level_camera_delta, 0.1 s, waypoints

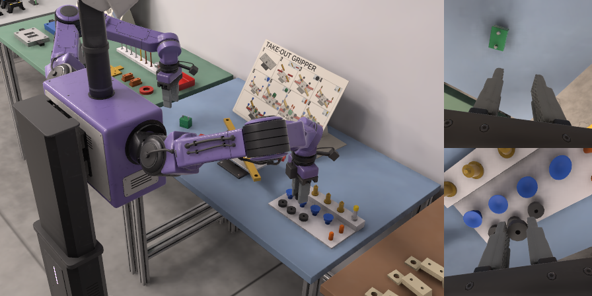R 239 1013 1259, 1 100 -1, 36 -1 -93, 27. L -169 967 1727, 0 100 0, -41 1 -91, 40. Base. Camera 1938, 1 56 83, 100 -1 0

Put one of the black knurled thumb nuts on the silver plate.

R462485564501449501474 L500500500499500499500 B500500500
